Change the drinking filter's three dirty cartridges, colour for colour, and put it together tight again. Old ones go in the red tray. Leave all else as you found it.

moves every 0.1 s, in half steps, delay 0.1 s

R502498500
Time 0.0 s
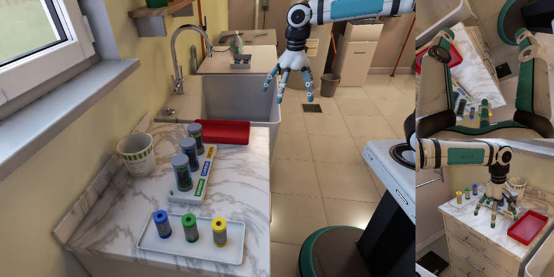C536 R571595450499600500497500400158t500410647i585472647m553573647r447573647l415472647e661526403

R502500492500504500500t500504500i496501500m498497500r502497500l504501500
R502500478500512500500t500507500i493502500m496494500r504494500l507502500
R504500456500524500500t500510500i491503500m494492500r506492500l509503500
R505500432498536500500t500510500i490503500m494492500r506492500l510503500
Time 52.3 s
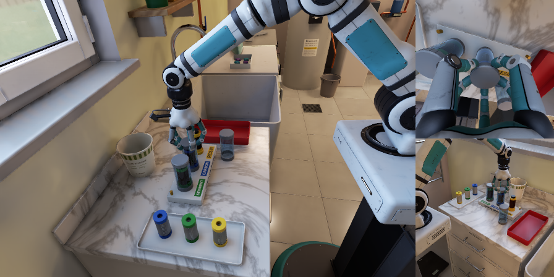C536 R475622415500600500570500572050t500468646i531489646m519528646r481527646l469490646e562510392

R504496500500394500500
R504496500500396500500
R504496500500396500500
R504496500500396500500
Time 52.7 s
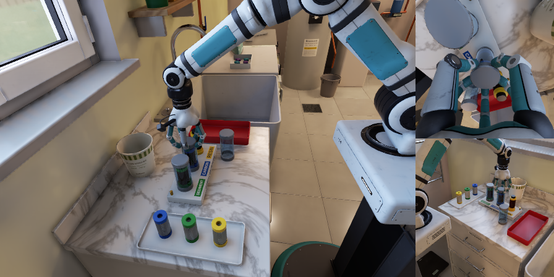C536 R476622415500600500487500599050t500468646i532489646m520527646r481527646l470491645e562509392

R504496500500396500500
R502496500500396500500i457514470r526466471l539512473
R502496500500396500500
R504496498500396500500
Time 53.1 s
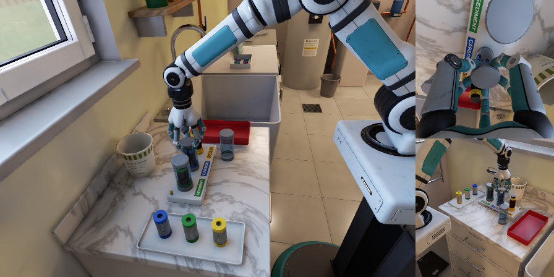C536 R476622415499600500420500560050t500468646i532489646m520527646r481527646l470491645e562509392

R504496498500396500500
R504496498500396500500
R504496498500396500500
R504496498500394500500
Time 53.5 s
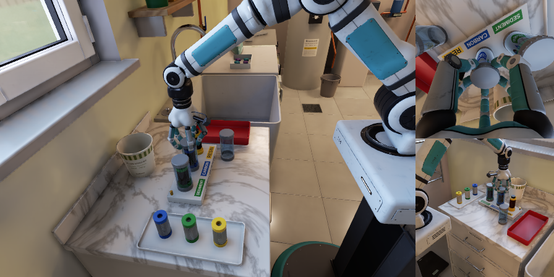C536 R475622415499600500400499495050t500468646i532489646m519528646r481527646l469490646e563509392

R504496498500394500500
R504496498500396500500
R504496498500396500500
R506496498500396500500
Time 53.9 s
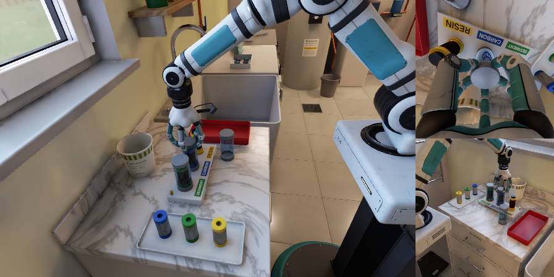C536 R475622415500600500434500425050t500468646i531489646m519528646r481527646l469490646e562510392

R506496498500396500500
R506496498500396500500
R506496498500396500500i458515470m477461470l540513472
R506496498500396500500
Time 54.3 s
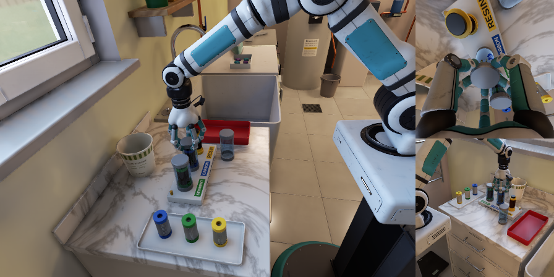C536 R475621415500600500507500400050t500468646i531489646m519527646r481527646l469490646e562510392

R506496498500396500500
R506496498500396500500
R506496498500402500500
R506496500498440500500
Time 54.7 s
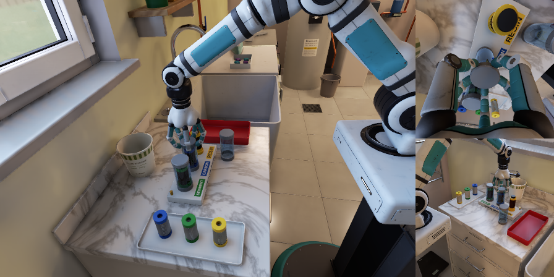C536 R475621415500600500576500435050t500468646i532489646m519527646r481526646l470490646e562509392

R506496500498480500500
hold
R506496500500500500500
R504498500
hold
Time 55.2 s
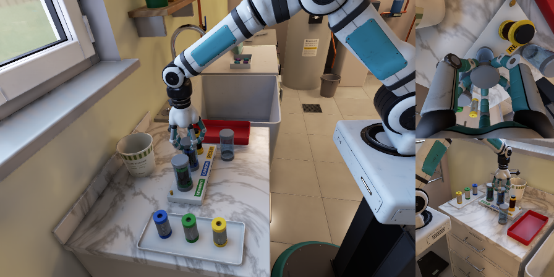C536 R475621415500600500591500458050t500468646i532489646m519527646r481526646l470490646e562509392

hold
hold
R502498500500500500500
Rl539512473
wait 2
Rt500531482i459515472m476463472r525468473l538511474
R504498500500504500500t500516493i478508490m488479490r514483490l520506491
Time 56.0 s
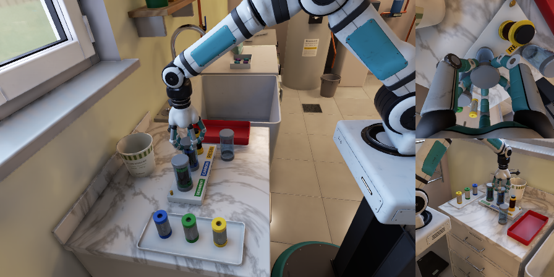C536 R475621415500600500591500458050t500468646i532489646m520527646r481527646l470490645e562510392

R506496500498506500500t500499500i499500500m500499500r500499500l501500500
Ri500500501m500501500r500501500l499500500
R506498502500502500500i500501500m500501500r499501500
R504498502500502500500t500501500
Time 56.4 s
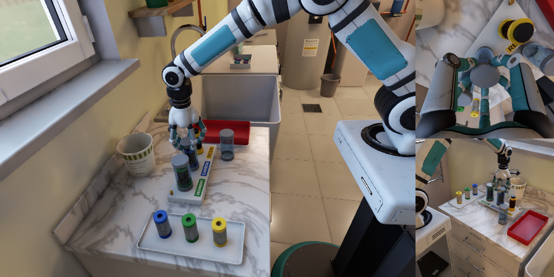C536 R475621415500600500590500456054t500465647i534488647m521528647r480528646l468489646e562510392

R504498500500506500500t500500499i500501499m500501499r500501499l500500499
R504498500500520500500t500496499i504500499m503504500r497504500l496499500
R504498502500538500500t500494499i506500499m503505500r496505500l494498500
R504498502500566500500m503504500l494498500
